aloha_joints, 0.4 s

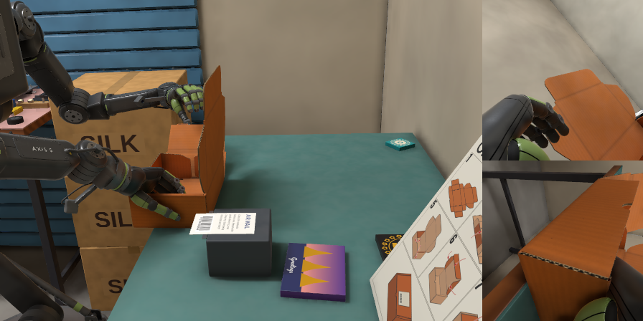R joints 67 51 -102 106 19 -23 -12, 515 -145 809, 75 -10 -65, 0 99 -16, 4, tips 12 35 124, 21 55 125, 3 53 125, -12 51 121, -27 53 109. L joints 8 29 2 88 121 -61 -84, 492 202 916, 44 -74 -51, -27 44 -86, 47, tips 15 -16 125, 22 -78 125, 4 -78 125, -12 -79 122, -27 -81 110. Torso joints 417. Base. Camera 759 -1042 1297, -10 92 -38, 99 9 -5
[0.148, 0.512, 0.033, 1.540, 2.119, -1.064, -1.466, 0.49, 0.015, -0.016, 0.125, 0.022, -0.078, 0.125, 0.004, -0.078, 0.125, -0.012, -0.079, 0.122, -0.027, -0.081, 0.110, 1.174, 0.885, -1.783, 1.850, 0.337, -0.406, -0.217, 0.04, 0.012, 0.035, 0.124, 0.021, 0.055, 0.125, 0.003, 0.053, 0.125, -0.012, 0.051, 0.121, -0.027, 0.053, 0.109, 0.417, 0.000, 0.000, 0.000]

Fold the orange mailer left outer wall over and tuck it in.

[0.134, 0.503, 0.073, 1.455, 2.162, -1.146, -1.548, 0.62, 0.015, -0.009, 0.125, 0.021, -0.084, 0.126, 0.004, -0.084, 0.125, -0.012, -0.085, 0.122, -0.027, -0.087, 0.110, 1.140, 0.882, -1.774, 1.829, 0.305, -0.390, -0.212, 0.00, 0.019, 0.065, 0.111, 0.020, 0.042, 0.119, 0.004, 0.046, 0.121, -0.012, 0.048, 0.119, -0.027, 0.053, 0.109, 0.417, 0.000, 0.000, 0.000]
